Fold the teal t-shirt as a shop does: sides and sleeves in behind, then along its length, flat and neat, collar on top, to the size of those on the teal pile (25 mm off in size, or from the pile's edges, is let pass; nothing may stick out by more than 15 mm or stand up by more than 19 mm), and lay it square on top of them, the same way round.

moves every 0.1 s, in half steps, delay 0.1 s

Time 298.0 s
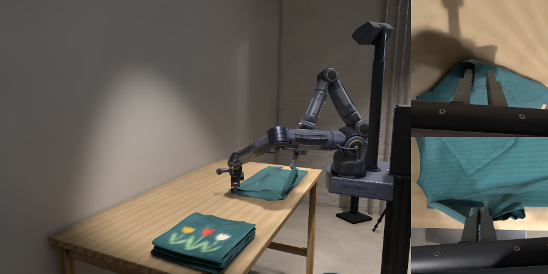C509 R617620717467594501540513591003e670498742 L541649715505579561506439579020e581565626

hold
L503496493
L503494484
L500490477
L500486474500500500504
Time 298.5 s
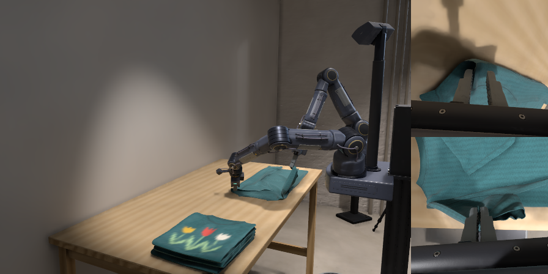C509 R617620717467594501540513591003e670498742 L540649714505579561505439579020e581564624

L500478472497502500500
L499470469493506502509
L502460468485512503500
L507452469478516502507e506450512
L517446478473520504500e507444521
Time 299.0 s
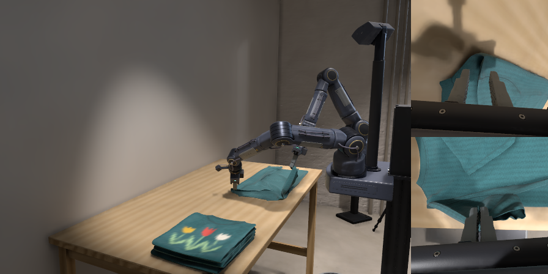C509 R617620717467594501540513591003e670498742 L540641705507583555511445583035e583555622

L527442483472522506504
L535444485472522506500
R502500501499500502500 L539444483475522506500
L541452484477520507500
R503498500 L537460486479520507500
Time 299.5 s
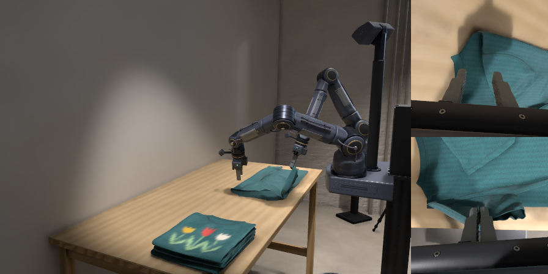C509 R617620717466594501540514590003e670498742 L546629700511593534528464589039e586541626

L534466489482518506500
L532472489485516506500
L531476494488514506500
L527482496491510505500
L515490497
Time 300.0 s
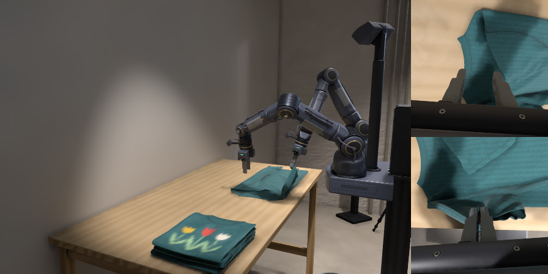C509 R617620717466594501540514590003e670498742 L555620697509598518544480588039e591529629

L506496499498502499500
hold
L502498501500500500500
R502498501
R493494502
